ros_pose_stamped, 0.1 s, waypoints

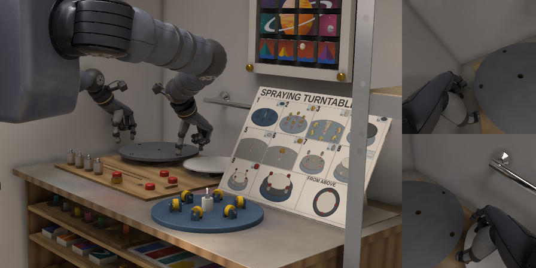R 715 -44 60, 5 20 -98, 97 -26 0, 54, tips 15 0 124, 15 93 125, 6 44 74, -10 40 66, -21 39 60. L 757 221 60, -1 -14 -99, -100 7 0, 35, tips 15 -12 124, 14 -81 125, 6 -43 74, -10 -41 66, -22 -39 60. Base. Camera -927 -987 461, 86 48 -18, 49 -87 1
right_pose: {position: {x: 0.7145, y: -0.0439, z: 0.0597}, orientation: {x: -0.788, y: -0.607, z: -0.082, w: 0.064}}
right_gripper: {position: 0.0538}
right_thumb: {thumb_x: 0.0146, thumb_y: -0.0002, thumb_z: 0.1242}
right_index: {index_x: 0.0150, index_y: 0.0935, index_z: 0.1252}
right_middle: {middle_x: 0.0062, middle_y: 0.0437, middle_z: 0.0742}
right_ring: {ring_x: -0.0099, ring_y: 0.0400, ring_z: 0.0659}
right_little: {little_x: -0.0214, little_y: 0.0394, little_z: 0.0596}
left_pose: {position: {x: 0.7574, y: 0.2213, z: 0.0600}, orientation: {x: 0.681, y: -0.729, z: 0.048, w: 0.049}}
left_gripper: {position: 0.0352}
left_thumb: {thumb_x: 0.0148, thumb_y: -0.0121, thumb_z: 0.1240}
left_index: {index_x: 0.0145, index_y: -0.0814, index_z: 0.1252}
left_middle: {middle_x: 0.0063, middle_y: -0.0434, middle_z: 0.0744}
left_ring: {ring_x: -0.0100, ring_y: -0.0406, ring_z: 0.0659}
left_little: {little_x: -0.0216, little_y: -0.0393, little_z: 0.0596}
base: {forward: 0.0000, left: 0.0000, turn_left: 0.000}

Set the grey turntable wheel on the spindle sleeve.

right_pose: {position: {x: 0.7149, y: -0.0390, z: 0.0323}, orientation: {x: -0.789, y: -0.606, z: -0.079, w: 0.063}}
right_gripper: {position: 0.0537}
right_thumb: {thumb_x: 0.0147, thumb_y: -0.0002, thumb_z: 0.1242}
right_index: {index_x: 0.0151, index_y: 0.0934, index_z: 0.1250}
right_middle: {middle_x: 0.0062, middle_y: 0.0437, middle_z: 0.0735}
right_ring: {ring_x: -0.0097, ring_y: 0.0401, ring_z: 0.0660}
right_little: {little_x: -0.0211, little_y: 0.0394, little_z: 0.0597}
left_pose: {position: {x: 0.7542, y: 0.2194, z: 0.0330}, orientation: {x: 0.681, y: -0.729, z: 0.048, w: 0.048}}
left_gripper: {position: 0.0347}
left_thumb: {thumb_x: 0.0149, thumb_y: -0.0121, thumb_z: 0.1240}
left_index: {index_x: 0.0145, index_y: -0.0816, index_z: 0.1252}
left_middle: {middle_x: 0.0063, middle_y: -0.0436, middle_z: 0.0735}
left_ring: {ring_x: -0.0100, ring_y: -0.0405, ring_z: 0.0655}
left_little: {little_x: -0.0209, little_y: -0.0393, little_z: 0.0590}
